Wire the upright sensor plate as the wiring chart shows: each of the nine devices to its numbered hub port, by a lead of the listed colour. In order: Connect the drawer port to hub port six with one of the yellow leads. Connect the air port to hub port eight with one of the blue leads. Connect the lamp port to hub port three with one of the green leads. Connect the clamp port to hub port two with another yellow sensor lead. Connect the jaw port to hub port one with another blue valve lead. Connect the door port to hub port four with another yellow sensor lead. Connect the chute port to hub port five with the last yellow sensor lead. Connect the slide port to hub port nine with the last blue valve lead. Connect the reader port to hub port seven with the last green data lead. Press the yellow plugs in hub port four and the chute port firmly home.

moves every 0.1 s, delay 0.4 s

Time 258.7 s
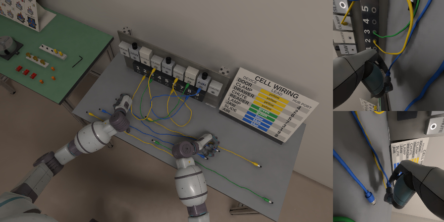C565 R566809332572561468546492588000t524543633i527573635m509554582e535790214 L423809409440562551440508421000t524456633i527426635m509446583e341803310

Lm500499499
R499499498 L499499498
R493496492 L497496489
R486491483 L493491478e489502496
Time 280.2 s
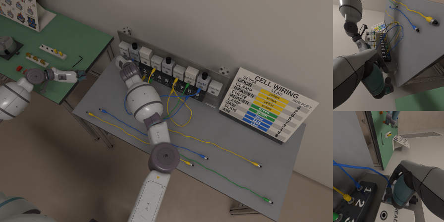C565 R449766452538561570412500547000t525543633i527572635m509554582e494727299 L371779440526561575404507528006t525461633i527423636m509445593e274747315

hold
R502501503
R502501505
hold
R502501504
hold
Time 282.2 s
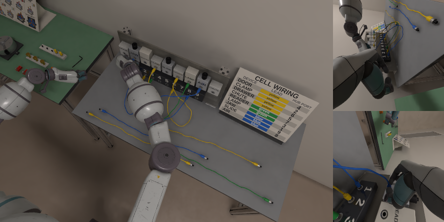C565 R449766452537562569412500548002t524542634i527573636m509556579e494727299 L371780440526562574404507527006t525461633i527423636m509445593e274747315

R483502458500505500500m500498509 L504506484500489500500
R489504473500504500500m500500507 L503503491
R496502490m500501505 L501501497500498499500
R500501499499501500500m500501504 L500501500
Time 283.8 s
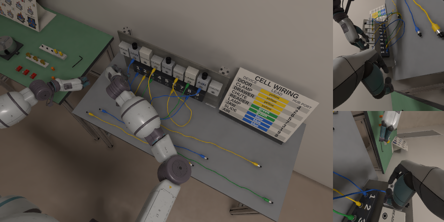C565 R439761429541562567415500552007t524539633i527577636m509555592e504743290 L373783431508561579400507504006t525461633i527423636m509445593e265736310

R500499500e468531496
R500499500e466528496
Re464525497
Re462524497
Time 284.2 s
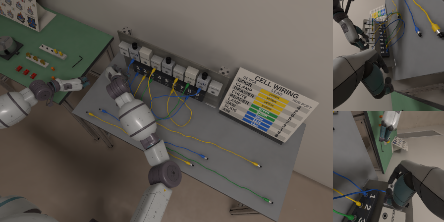C565 R439761429541562567415500552007t524539633i527577636m509555592e495758288 L373783431508561579400507504006t525461633i527423636m509445593e266736310

Re466519497
hold
hold
hold
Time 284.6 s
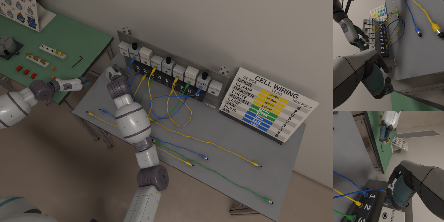C565 R439761429540562567414499552007t524539633i527577636m509555592e477772287 L373783431508561579400507504006t525461633i527423636m509445593e266737310

hold
R500500500
R502502493500502500500e505504496 L500501498500498501500
R507506475500507500500e523510486 L502503492500494501500
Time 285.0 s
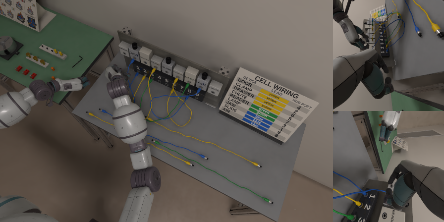C565 R439761429541561567415500552007t524539633i527577636m509555592e473775286 L373783431508561579400507505006t525461633i527423636m509445593e266736310

R513510460501512500500e542512479 L504505486500490500500
R520512454501514500500e546512476 L505505483500488500500
R526515456500515500500e531518474 L504504485500487500500
R529515459500515501500e517523473 L502504487500487500500
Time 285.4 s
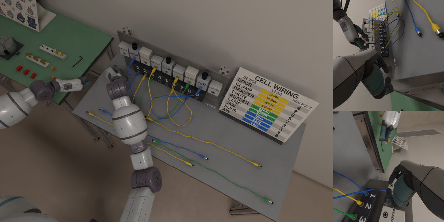C565 R440762425544561566417500556007t524539633i527577636m509555592e476777284 L373784430505561579400507501006t525461633i527423636m509445593e265737310

R529515461500516501500 L502506487500488500500
R530514461500517500500e514519474 L502506486500488500500e507528493
R531514460500517500500e523510477 L503505486501487501500e510529494
R533514460500517500500e521510477 L504504486501487501500e512531495
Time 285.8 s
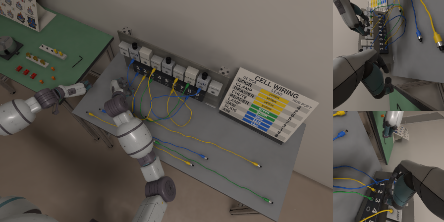C565 R449767408555560557429499570007t524539633i527577636m509555592e489781276 L374785424493562578401507486006t525461633i527423636m509445593e265742307

R532515461500518500500e512515476 L505505486500488501500
R531514461500518500500 L503506487500488500500
R531514461500518499500 L503506487500487500500
R531514460500518499500 L503506486500487501500
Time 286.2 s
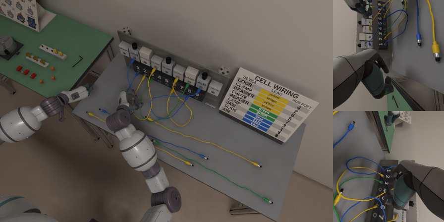C565 R462773391566560544446497584007t524539633i527577636m509555592e496789264 L374787418479561576405507469006t525461633i527423636m509445593e268753304

R531514460500519500500 L504505486500488501500
R532514461500519500500 L505506486500488501500
R531514461500518500500 L505507486500488501500
R531514461500518499500e498515474 L505508486500487501500
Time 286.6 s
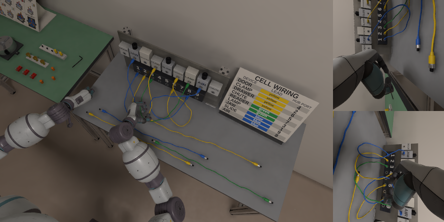C565 R476779374575560528468496595007t524539633i527577636m509555592e500796254 L375790412467562571412508452006t525461633i527423636m509445593e273766302

R532514460500518499500 L505508486500487501500
R532515460500518500500 L505508486500488501500
R532515461500517500500 L505509486500488501500
R531516462500516499500 L506510487500488501500
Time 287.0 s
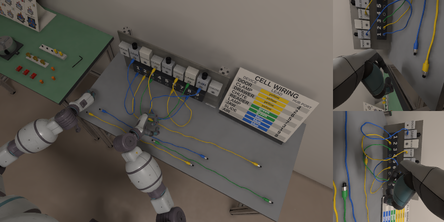C565 R491785354579561506496495600007t524539633i527577636m509555592e501804240 L376792406453562563423508436006t525461633i527423636m509445593e283779300

R533517462500516499500e508507473 L506511487499488501500
R534519464500516500500e509505473 L506512487499488501500
R534520468500515500500e502508473 L506513487500488501500
R533520472500513500500e488514474 L507514488500488501500
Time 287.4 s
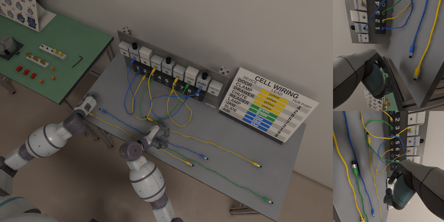C565 R502791339578561491517494598007t524539633i527577636m509555592e502808231 L376795400444561556434508425006t525461633i527423636m509445593e290786300

R530521476500511500500e488513476 L507516489499490501500
R525519481500508499500 L506515492
R521516486500505499500 L505514495500498501500
R516512490 L505512496
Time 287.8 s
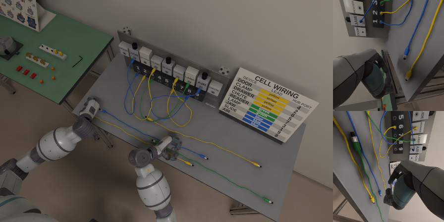C565 R518799323574562473539493592007t524539633i527577636m509555592e503813216 L378801394434562544450508414006t525461633i527423636m509445593e303796298

R510508494 L503508498
R505504497 L501504499
hold
hold
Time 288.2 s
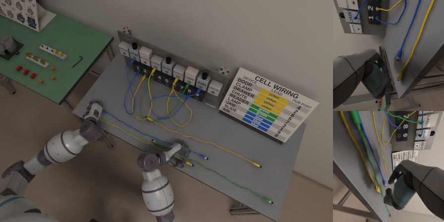C565 R527806316572562468546492588007t524539633i527577636m509555592e503815208 L380807391432561540455508411006t525461633i527423636m509445593e307800297

hold
R502509499 L498508501
R505517498 L495517503
R506519497 L494519503
R505514497 L495514503
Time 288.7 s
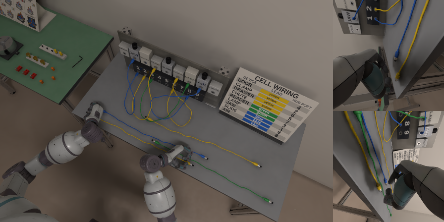C565 R528807315572561468546493588007t524539633i527577636m509555592e503815207 L381808391432561540455507411006t525461633i527423636m509445593e307800296

R503510499 L497511501
R501507499 L499510501
R498504497 L500509500e497499499
R497502494 L500508500
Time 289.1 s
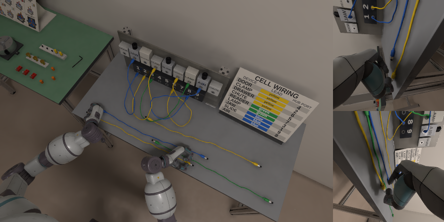C565 R529813314572561467546493588007t524539633i527577636m509555592e503815204 L379813392432561540455507411006t525461633i527423636m509445593e306801294

R496501493 L500505500
R496501493 L500505500499501500500
R498501497499500500500 Lt501501501
R500502500
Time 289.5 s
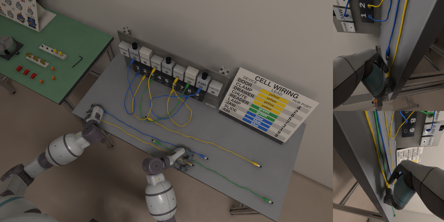C565 R530816314572561468546493588007t524539633i527577636m509555592e503816202 L378817392432561540455507411006t524460633i527423636m509445593e305801293

R501505503e503499501
R501507503 Lt502501501
R501505503
R501504502
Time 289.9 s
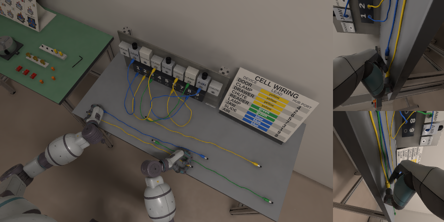C565 R529816311572561468546493589007t524539633i527578636m509555592e502816199 L378817392432561540454507412006t523460633i526422635m509445593e304801293

hold
Rt502500500 Lt502502502
Rt502501500i500499500 Lt502500501i500502500
Rt501505500i500495500 Lt501496501i500505500
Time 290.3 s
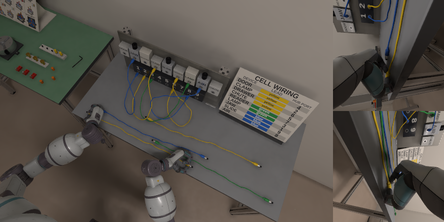C565 R529817311572561467546493588006t523539633i527577635m509555592e503816200 L378817392432561540454507412006t523460633i526422635m509445593e304801293

hold
Li501505500
Rt501499500i500499500 Lt501500500i501506500
Rt501504498i501494498m500500499 Lt501499499i501503499
Rt502509495i502490495m500499496 Lt502494497i502508496m500500497
Rt503513494i503486493 Lt502488494i502512493m500501496
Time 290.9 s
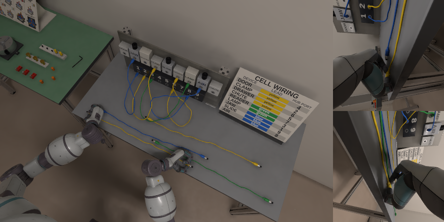C565 R529817312572561468546493588002t523542633i526575635m509555592e503816200 L379817392432562540454508412003t523458633i526424636m509445593e304801293

R499503499m500500496 L500504499t502488494i502513493
R497498500t502512495m500500496 L501499498i503513494m500500496
R496492500m500500496 L503492498500500500500m500500496
R495485502m500500496 L505485498t502488494m500500496
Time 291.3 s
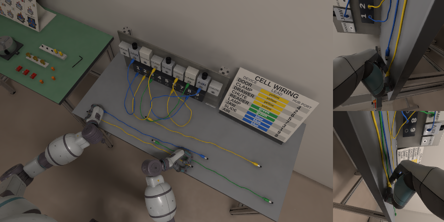C565 R529817312572561468546492588000t524544632i527574635m509554590e503816200 L379817392432561541454508412000t524456633i527426635m509445591e304801293

R494481503t501508496i501490496m500500496 L506481497t502492496i501510495m500500496
R493481503t500505498i500494498m500500496 L506481497t501496498i500506497m500500496
R494483503m500500496 L506483497m500500496
R497489502t501505498i501494497m500501497 L504489498t501495498m500500496
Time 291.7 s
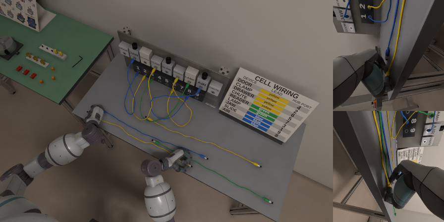C565 R528815312572561467546493589000t524544633i528573635m509554585e503816201 L379815392432562541454508412000t524456633i528426635m509446586e305801294

R499496501 Lm500499497
hold
hold
R492494507 L502489501500501500500
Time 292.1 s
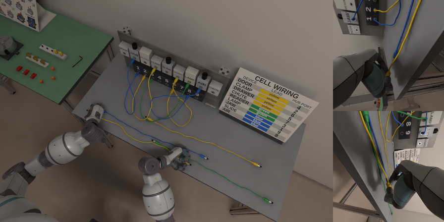C565 R526808313572561468546493589000t524544633i527573636m509554581e502816205 L381808391432562541454508412000t524457633i527427635m509446582e307801296

R484488516500498500500e496498520 L503477503500503500500e499492511
R476482525501493500500t501506497m500501500e497496524 L505467506500509501500t501494498m500499500e491485514
R472481530501488500500t501505497e498496522 L506466508499515501500t501495498e483480514
R468481534502483501500e498496521 L508465509499518500500t501494498e479477513
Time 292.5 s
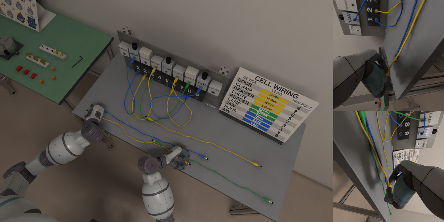C565 R526807313572561467546493589000t524543633i527573635m509555579e502816206 L382807390432562541454508412001t524457633i527427635m509445579e308801296

R468482537502481501500t501506497 L509468511499519500500t501493497i501507496
R470485538502481501500t501508497i501493496 L510472514500519501500t501491496i501509495
R472488538502481501500t501509496i501491495 L512474517500519500500t501490496i501510495
R473490538502480501500t502510496i502490495 L513478518499519500500t502489495i502511494
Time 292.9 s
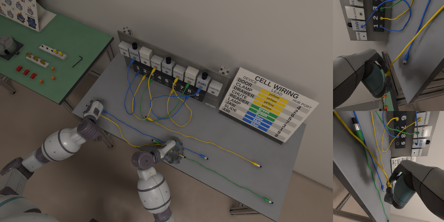C565 R517801323575561475538492592001t524543633i527573635m509556579e500814215 L384795393437561548443507418001t524457633i527427635m509444579e305795301

R474492537503480501500t502512495i502489495e507492512 L513480519499519500500t502487494i502512494
R475493537503480501500t502513494i502488494 L514482520499520500500
R475493537502480502500 L515484521499520500500t502487494i502513494
R475492537502479502500t502514494i503487493 L515487523499520500500
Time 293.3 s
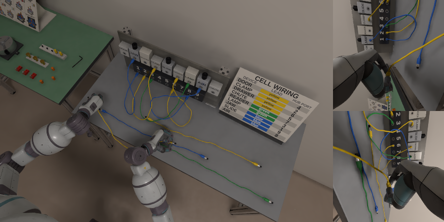C565 R503794342578562499509490599001t524543633i527573635m509556579e500812225 L390782400453560565421505438001t524456633i527427635m509444579e296783308

R476493536502479502500 L516489524499520500500
R476493536503480501500 L516491523499520500500
R476493536503480501500e513486515 L516491523499520500500
R476493537503480502500 L516491524499520500500
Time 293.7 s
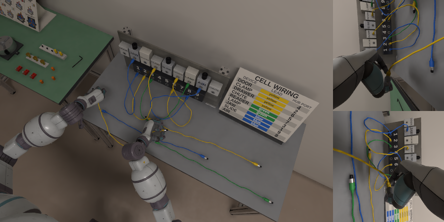C565 R491790358575563522481488597001t524544633i527573635m509556579e502808232 L397774408471560575408503462000t524456633i527427636m509444579e291773314

R478494539502480502500 L517490525499520499500
R479496541502479502500 L517491525499519500500
R483498544502479502500 L516492527500519500500
R490503547502479502500 L518493528499520500500
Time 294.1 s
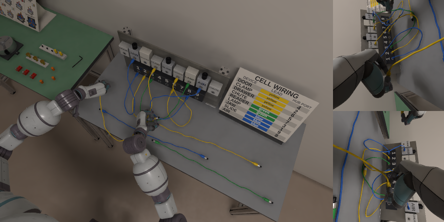C565 R482788372567562541458486590000t524544633i528573635m509556579e505804237 L404771417489561579401501485000t524456633i527427636m509444579e290766319

R497508550502479502500 L518494529499520500500
R509513549502480502500 L520495531499519500500
R518517546502482502500 L521497533499518500500
R523519543502487502500 L523498535500513500500
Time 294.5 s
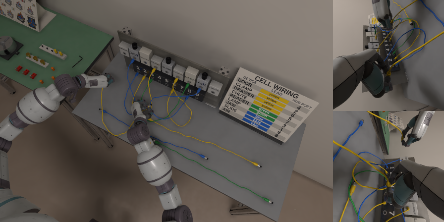C565 R472786390552562559435483574000t524544633i528573635m509556579e510796246 L412767427510561579401500512000t524456633i527427636m509444579e293758326

R524518539501493502500 L523500536500507500500
R520515533 L520502533
R516512527501499501500 L516502528
R512509520 L511502521
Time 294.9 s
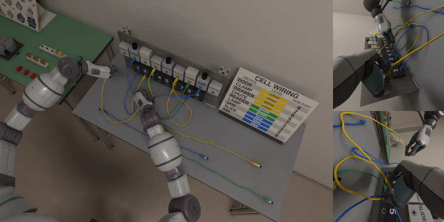C565 R474791414532561573417481552000t524544633i528573635m509556579e519777259 L422765442533562571409500542000t524456633i527427636m509444579e312756338

R509507515 L508502515
R505504508 L504501508t502488494i502512493
Rt501510495i500489495m500500499 Lt502492496i502508496m500500499
Rt501506497i500493497 Lt501494497i501506497
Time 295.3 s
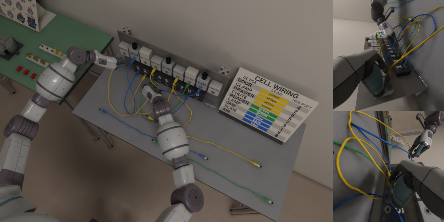C565 R481797426528560575415480548000t524544633i528573635m509556579e519771265 L430766454536562569411501546000t524456633i527427636m509444579e325755344

hold
hold
Lm500500501
L500501501
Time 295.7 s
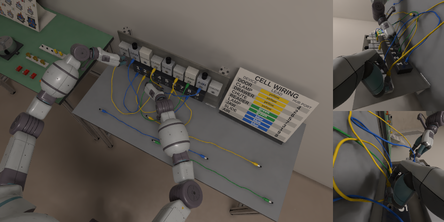C565 R483799430528560575415479548000t524544633i527573636m509556578e518768268 L432766458535562570411500545000t524456633i527427636m509444578e330754345

hold
hold
hold
R501500503 L501500501
